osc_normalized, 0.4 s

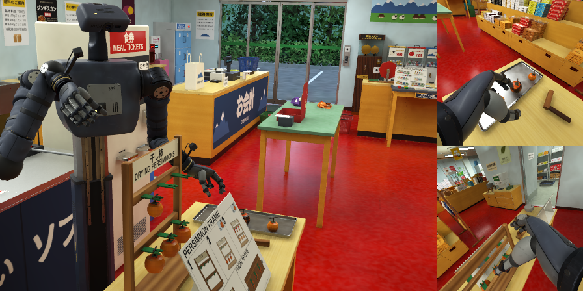R 481 -132 522, 44 65 -62, 86 -51 8, 96, tips 15 -12 123, 21 106 124, 4 106 125, -13 107 122, -28 104 102. L 318 362 150, 65 14 -75, 26 -96 4, 56, tips 15 -11 124, 24 -83 126, 6 -83 125, -10 -40 66, -22 -40 60. Base. Camera 1726 -491 771, -82 50 -25, 51 86 3

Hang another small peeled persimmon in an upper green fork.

[0.000, 0.000, 0.000, 0.000, 0.000, 0.000, -1.00, 0.000, 0.000, 0.000, 0.000, 0.000, 0.000, 0.000, 0.000, 0.000, 0.000, 0.000, 0.000, 0.000, 0.000, 0.000, -0.328, 0.127, -0.231, -0.024, 0.006, 0.315, -0.18, 0.000, 0.000, 0.000, 0.000, 0.000, 0.000, 0.000, 0.000, 0.000, 0.000, 0.000, 0.000, 0.000, 0.000, 0.000, 0.000, 0.000, 0.000]
